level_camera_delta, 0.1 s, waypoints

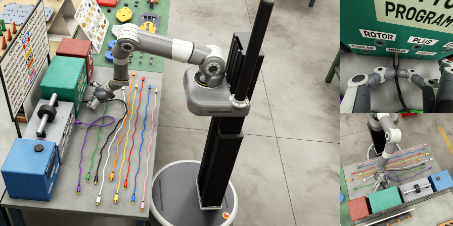R -323 1454 1641, -65 74 15, 7 -14 99, 1, tips 0 -14 159, 30 111 167, 0 11 162, -30 112 167. Base. Camera 1490, 6 67 74, 100 -9 0

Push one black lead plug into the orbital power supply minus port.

R490498499500500500499t500518487i500489506m500471478r500492505 B500500500
